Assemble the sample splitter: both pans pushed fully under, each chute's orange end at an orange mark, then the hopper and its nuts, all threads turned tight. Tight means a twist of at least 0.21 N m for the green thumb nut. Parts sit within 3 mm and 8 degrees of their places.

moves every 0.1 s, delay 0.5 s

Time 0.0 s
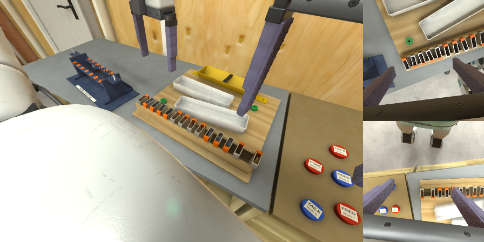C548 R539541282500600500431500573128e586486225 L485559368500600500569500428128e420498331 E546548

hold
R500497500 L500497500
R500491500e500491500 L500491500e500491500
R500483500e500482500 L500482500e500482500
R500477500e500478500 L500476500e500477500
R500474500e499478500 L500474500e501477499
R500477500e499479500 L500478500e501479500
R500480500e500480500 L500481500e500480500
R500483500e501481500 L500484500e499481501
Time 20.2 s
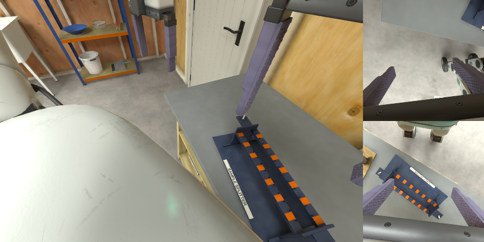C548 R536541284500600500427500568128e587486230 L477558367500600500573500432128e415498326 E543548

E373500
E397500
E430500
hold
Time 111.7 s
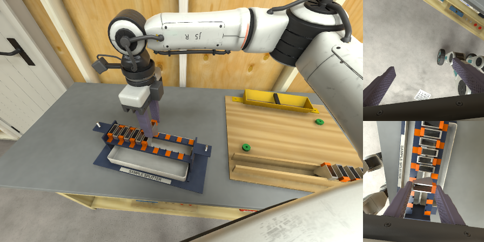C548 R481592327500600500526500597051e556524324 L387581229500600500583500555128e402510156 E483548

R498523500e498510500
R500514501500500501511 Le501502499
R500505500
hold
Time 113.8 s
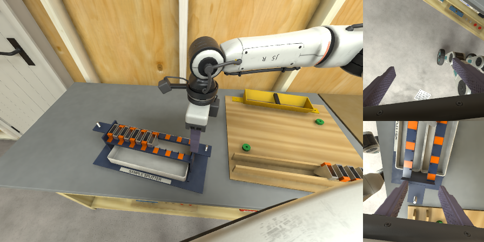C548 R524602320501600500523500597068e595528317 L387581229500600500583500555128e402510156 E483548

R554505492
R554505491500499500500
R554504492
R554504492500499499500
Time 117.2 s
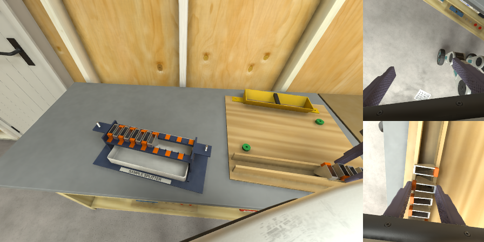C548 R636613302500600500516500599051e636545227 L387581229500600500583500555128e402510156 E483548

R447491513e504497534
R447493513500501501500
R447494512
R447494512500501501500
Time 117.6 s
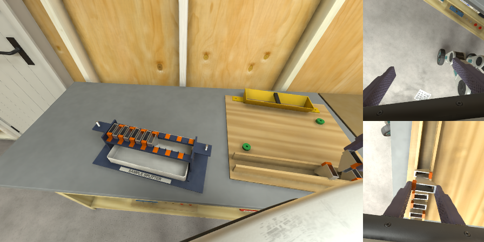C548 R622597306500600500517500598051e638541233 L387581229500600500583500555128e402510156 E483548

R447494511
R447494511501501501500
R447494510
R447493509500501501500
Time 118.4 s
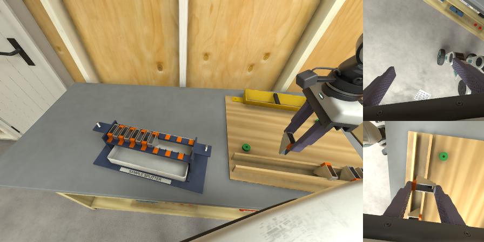C548 R578591316501600500520500598051e635536273 L387581229500600500583500555128e402510156 E483548

R446493506500502501500
R446494505
R446494505
R446494505501501500500
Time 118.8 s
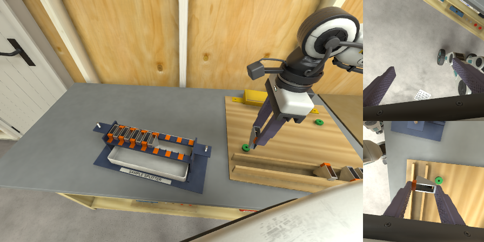C548 R554589319500600500521500598051e622532297 L387581229500600500583500555128e402510156 E483548

R446494504
R446494504500501501500e450490517
R446495505
R447501505
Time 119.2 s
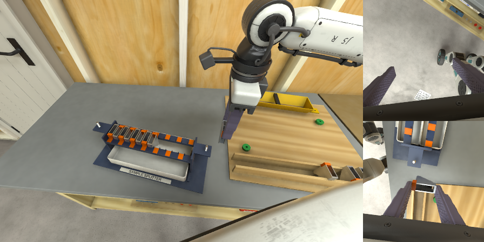C548 R531586322500600499523501597051e601529314 L387581229500600500583500555128e402510156 E483548

R450508504501501501500
R463519503
R477527503
R490520502
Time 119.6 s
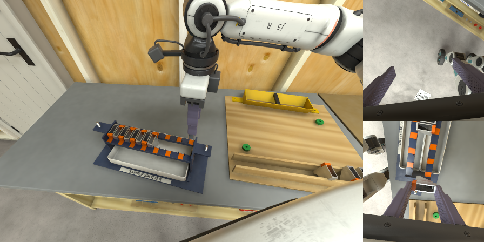C548 R507583324501600499525501597051e578525323 L387581229500600500583500555128e402510156 E483548

hold
hold
hold
R500511500
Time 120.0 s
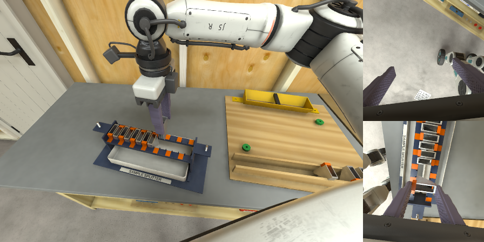C548 R487590326501600500526500597051e562528325 L387581229500600500583500555128e402510156 E483548

R499523501
R497531501
R496532501501500500500
R497527500
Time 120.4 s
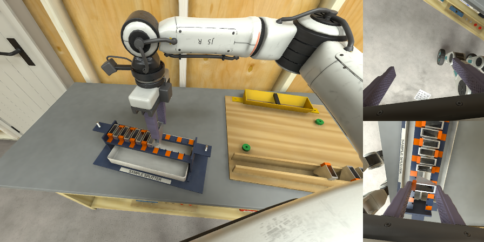C548 R486592326500600500526500597051e561529325 L387581229500600500583500555128e402510156 E483548

R499519500500500500511
R500510501
R501503500
hold
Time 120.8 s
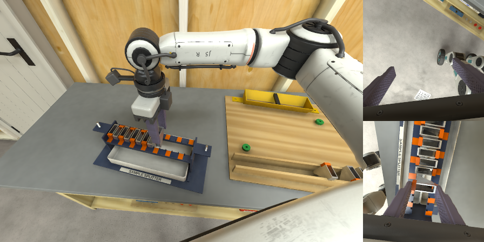C548 R485603326500600500526500597051e560535325 L387581229500600500583500555128e402510156 E483548

hold
hold
hold
R500500500
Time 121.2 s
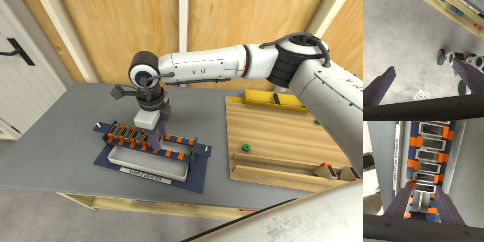C548 R485610326500600500526500597061e560538325 L387581229500600500583500555128e402510156 E483548

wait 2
R505485499
R513471498500499500506
R529475496
R544488493500499500500
R552497492e551497493
R554502492e553498488 Le501500499
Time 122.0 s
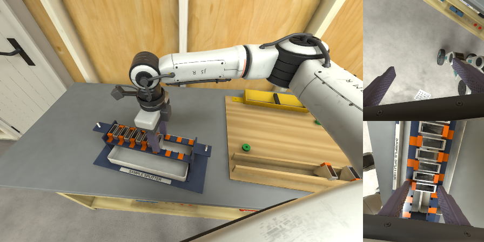C548 R486607326500600500526500597062e561536325 L387581229500600500583500555128e402510155 E483548

R554505492499499499500
R553506492
R553505492500499500500
R553505491500499499500
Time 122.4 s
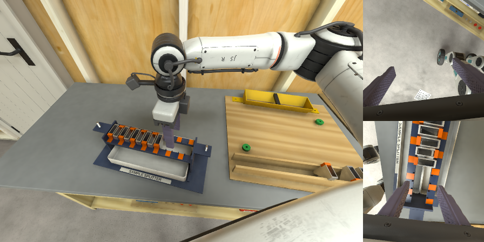C548 R503601323499600501524499597062e578533324 L387582229500600500583500555128e402510156 E483548

R553505491499499499500
R553505492499499499500
R553505492
R553505492500499499500
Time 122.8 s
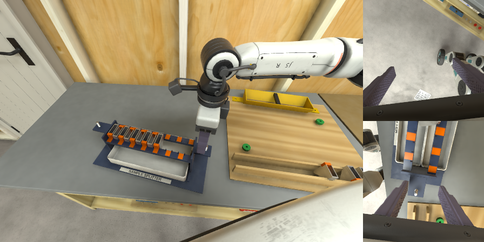C548 R529602319499600501523499597068e602534314 L387581229500600500583500555128e402510156 E483548

R553505492
R553505492499499499500
R553505492
R553504492500499499500
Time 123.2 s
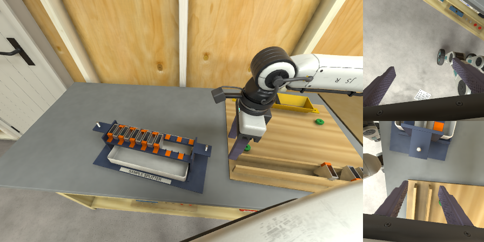C548 R550604316499600501522500598068e623536296 L387581229500600500583500555128e402510156 E483548

R553504492e512504442 Le500500500
R553505492500499500500
R553505492
R553505492500499499500
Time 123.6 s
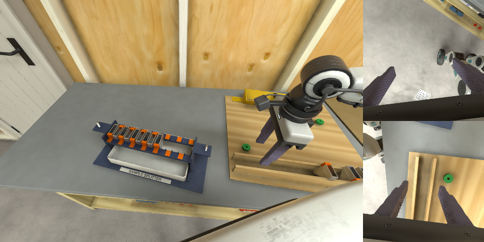C548 R573606312499600500520500598068e636537271 L387581229500600500583500555128e402510156 E483548

R553505492e496502465
R552505492500499499500e496502469
R549509493500498499500e496500475
R543515493e496501485
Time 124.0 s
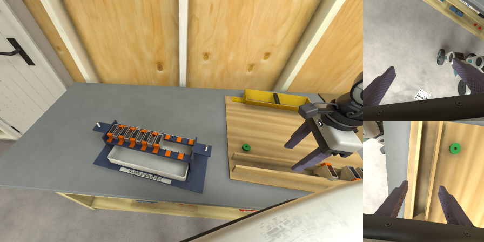C548 R600609308499600500519500598068e640539246 L387581229500600500583500555128e402510156 E483548

R528522496e498502494
R513526499
R504518500
hold
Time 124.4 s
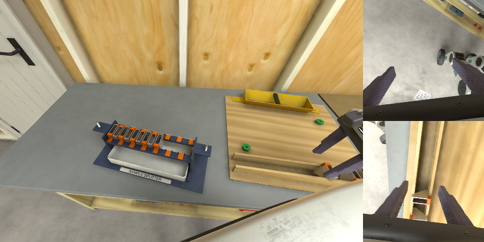C548 R619611305499600500517500599068e638539232 L387581229500600500583500555128e402510156 E483548

R500500500
hold
R500500500500500500460
R500500500500500500460
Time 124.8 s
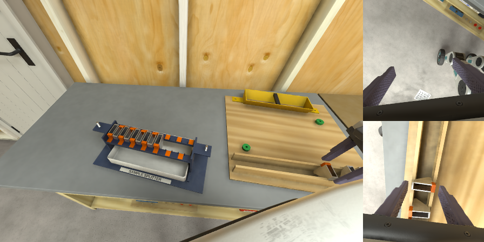C548 R627621303500600500516500599068e638539230 L387581229500600500583500555128e402510156 E483548

R500500500500500500460
hold
R500500500500500500460
R500500500500500500490
R500497500500500500490
R500483500500500500490
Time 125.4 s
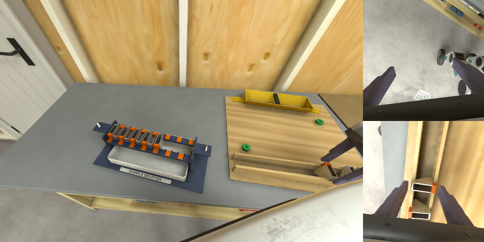C548 R627621303500600500516500599053e638539230 L387581229500600500583500555128e402510156 E483548

R498468501
R486463503e501500503
R473465507e503501512
R462475511500501500500e504501522
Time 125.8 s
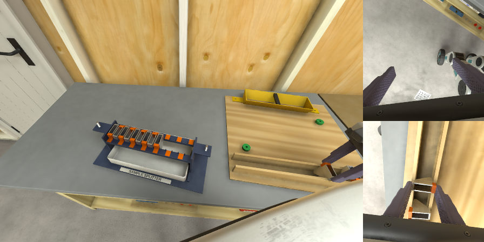C548 R627620303500600500516500599051e638539230 L387581229500600500583500555128e402510156 E483548

R454485512e504500532
R450491513499501501500e505499536
R450493513500501501500e502499540
R450493512500501500500
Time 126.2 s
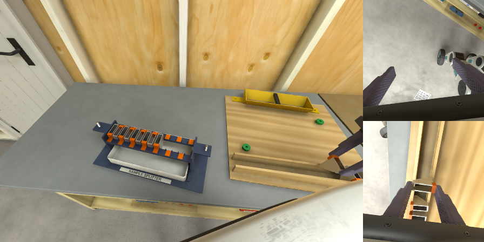C548 R621605305500600501516499599051e638538231 L387581229500600500583500555128e402510156 E483548

R449493511
R449493510500501501500
R450493509
R450493509500501501500
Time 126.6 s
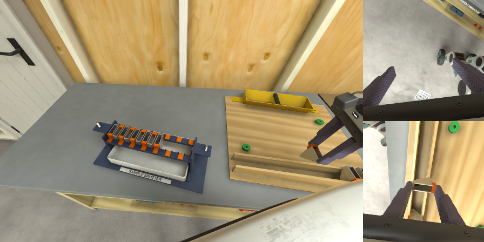C548 R600600310500600500518500598051e640538247 L387581229500600500583500555128e402510156 E483548

R449494509500502501500
R449493508
R449493507e469494549
R449493506500501500500e466493547
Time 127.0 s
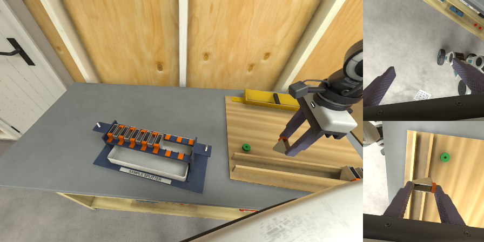C548 R575597316501600500520500598051e637537269 L387581229500600500583500555128e402510156 E483548

R449493506e461492544
R449493505500501501500
R449492504501501501500
R449493504501501501500
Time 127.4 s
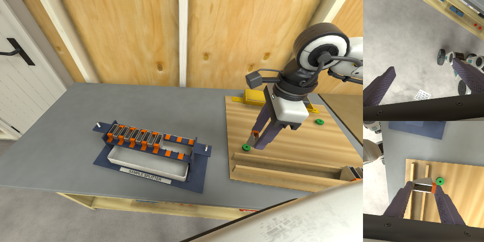C548 R556594319500600500521500598051e625536293 L387581229500600500583500555128e402510156 E483548

R448493504
R448493504500501501500
R449493503
R449495503501501501500e451491513
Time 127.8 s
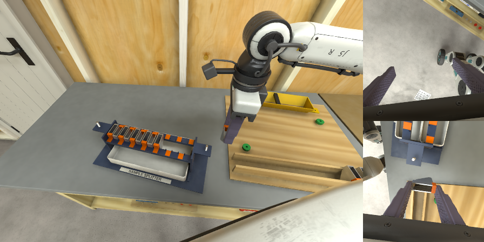C548 R533591321501600500523500597051e606532311 L387581229500600500583500555128e402510156 E483548

R451498503
R460508503
R472516502500501501500
R487512502
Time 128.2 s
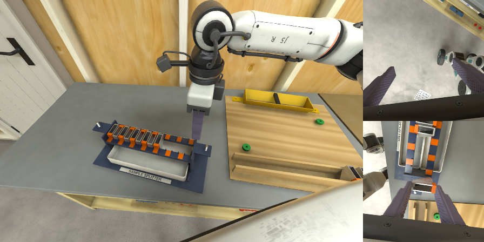C548 R510588323501600499524501597051e584530322 L387581229500600500583500555128e402510156 E483548

R497504501
hold
hold
R499512500
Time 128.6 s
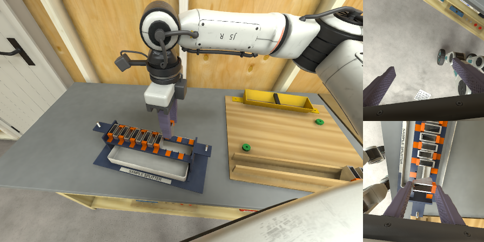C548 R492591324500600500526500597051e567529325 L387581229500600500583500555128e402510156 E483548

R498525500
R497532500
R496532501500499500500
R497526501
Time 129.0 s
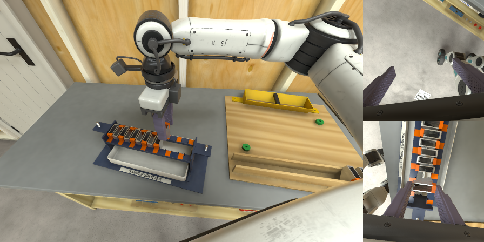C548 R491592325500600500526500597051e567530325 L387581229500600500583500555128e402510156 E483548

R499519501500500500511
R500510500
hold
hold
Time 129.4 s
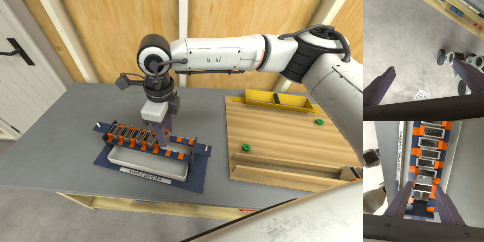C548 R490604325500600500525500597051e565536325 L387581229500600500583500555128e402510156 E483548

hold
hold
hold
hold
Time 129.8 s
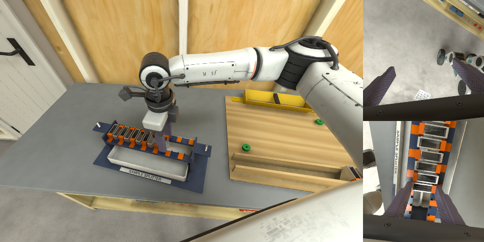C548 R490609325500600500525500597051e565539325 L387581229500600500583500555128e402510156 E483548

R505484500
R513470498500500500506
R529475495
R545488493500499500500
R552497493
R553502492
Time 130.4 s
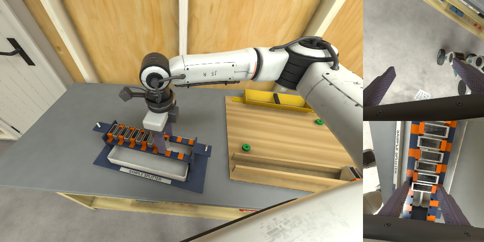C548 R491607325500600500525500597062e566538325 L387581229500600500583500555128e402510156 E483548

R553505491499499499500e550501481
R553505492e550499476
R554505492500499499500
R554504492500498499500
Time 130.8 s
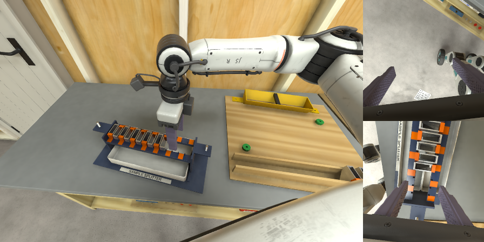C548 R505600322499600500525500597068e584535322 L387581229500600500583500555128e402510156 E483548

R553504492
R553505492
R553505492
R553504492500499499500
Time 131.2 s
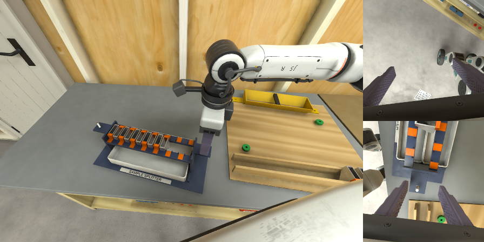C548 R529602319499600500524500597068e607535311 L387581229500600500583500555128e402510156 E483548

R553504492
R553504492499499500500
R553504492
R553504492500499499500
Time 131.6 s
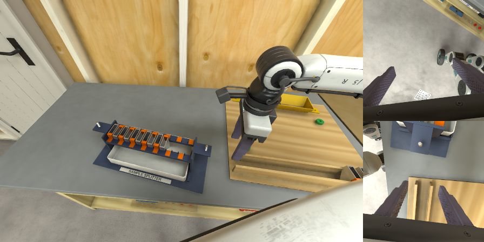C548 R552603315500600500522500598068e627537291 L387581229500600500583500555128e402510156 E483548

R553505492e508501448
R553505492500499499500e504502451
R554504493e501501456
R554504493500499499500e498499462
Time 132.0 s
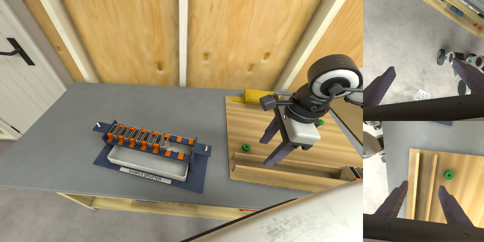C548 R576605311499600500520500598068e638537264 L387581229500600500583500555128e402510156 E483548

R553504492e496501468
R553504492500499499500e496500473
R553504492e496500479
R552506492500499499500e497499484
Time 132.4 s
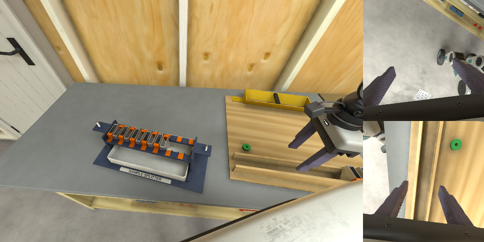C548 R602608307499600500519500598068e639537242 L387581229500600500583500555128e402510156 E483548

R548510493e498499490
R543514494500499499500e500500495
R528521496e500503499
R513526498e500504502 Le499503500
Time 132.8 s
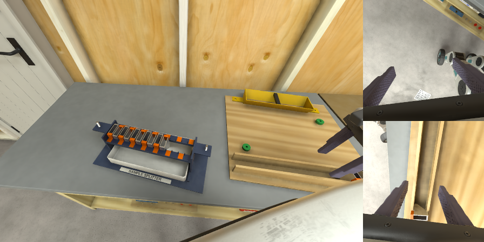C548 R623609304500600500518500598068e637537229 L387581229500600500583500555128e402510156 E483548

R504517500
R501506500
hold
hold
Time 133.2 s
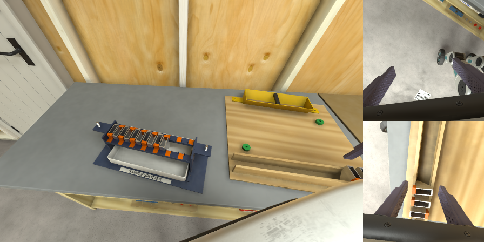C548 R643616300500600500517500599068e637537226 L387580229500600500583500555128e402510156 E483548

R500499500500497500500
R500499500500494500460
R499500500500496500460
R499500500500499500460
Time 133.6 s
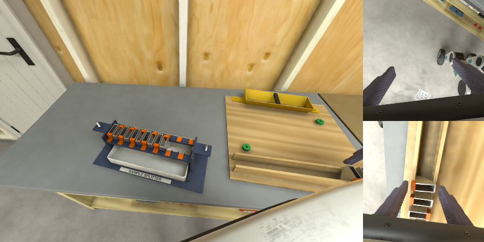C548 R645620300500600500517500599068e637538227 L387581229500600500583500555128e402510156 E483548

R500500500500500500460
R500500500500500500490
R500500500500500500490
R500497500500500500490
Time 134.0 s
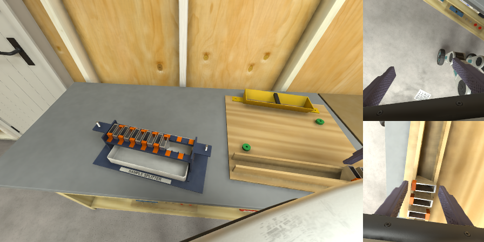C548 R645620300500600500511500599068e637538227 L387581229500600500583500555128e402510156 E483548

R500483500
R498468501e500497497
R487462505e501499501
R473465511500501500500
R462476516499501500500
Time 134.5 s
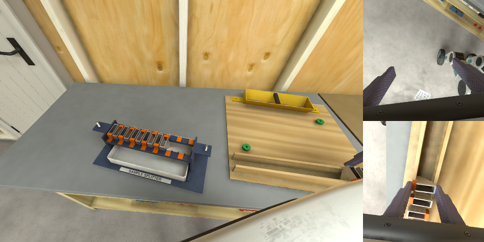C548 R644620300500600500511500599051e637538227 L387581229500600500583500555128e402510156 E483548

R455486518499501501500
R452492519500502501500
R452494520e505503530
R451494519500501501500e503504536
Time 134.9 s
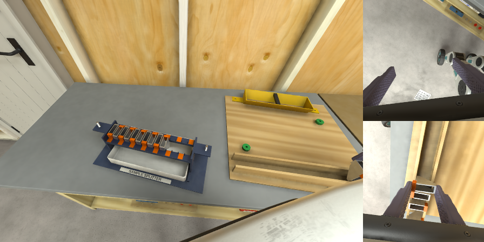C548 R640607302501600501511499599051e637537227 L387581229500600500583500555128e402510156 E483548

R450493518500501501500e501502539
R450493517500502500500
R450494516
R450494514500501501500
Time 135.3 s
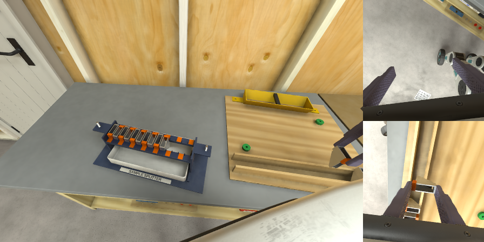C548 R621601310501600500514500599051e639537239 L387581229500600500583500555128e402510156 E483548

R450494513500502501500
R449494512
R449493510501501501500
R449493508501502501500
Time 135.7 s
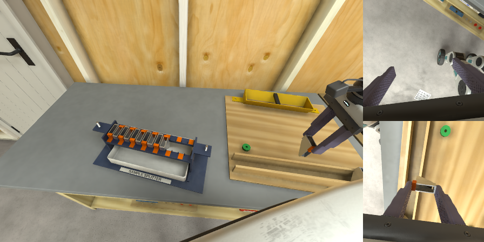C548 R599598318501600500516500599051e639537258 L387581229500600500583500555128e402510156 E483548

R448493506
R448494504500501500500e470495545 Le500500500
R448494503500501500500
R448493501500502501500
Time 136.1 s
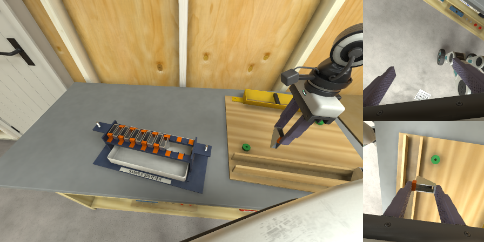C548 R576595324501600500518500598051e633537279 L387581229500600500583500555128e402510156 E483548

R448493499
R448493497500501501500
R448494496500502501500
R448494495e453492525
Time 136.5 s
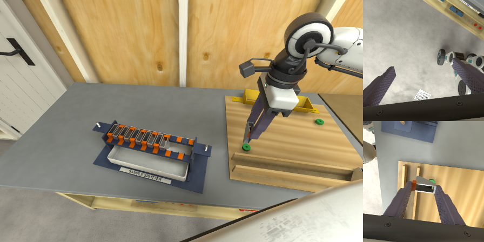C548 R554592326501600500520500598051e620535300 L387581229500600500583500555128e402510155 E483548

R448494495500501500500
R448495495500501500500
R450498496501501501500
R460508497501501501500
